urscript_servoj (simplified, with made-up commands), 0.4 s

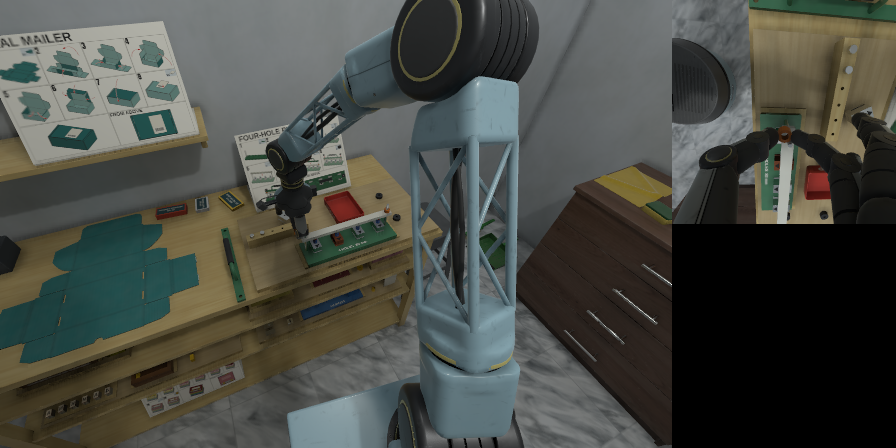R joints 13 30 32 111 -23 43 24, 666 134 966, 5 1 -100, 99 15 5, 14, tips 0 -19 176, 30 96 175, 0 19 178, -30 99 174. Torso joints 483. Camera 18 182 1636, 68 -18 -71, -25 -97 0
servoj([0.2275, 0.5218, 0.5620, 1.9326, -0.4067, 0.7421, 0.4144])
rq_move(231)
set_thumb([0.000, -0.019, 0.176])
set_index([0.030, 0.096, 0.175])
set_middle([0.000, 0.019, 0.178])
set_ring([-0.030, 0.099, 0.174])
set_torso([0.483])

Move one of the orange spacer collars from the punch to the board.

servoj([0.0647, 0.5835, 0.4825, 2.0115, -0.4805, 0.6010, 0.5888])
rq_move(255)
set_thumb([0.000, -0.009, 0.172])
set_index([0.030, 0.094, 0.176])
set_middle([0.000, 0.003, 0.172])
set_ring([-0.030, 0.094, 0.177])
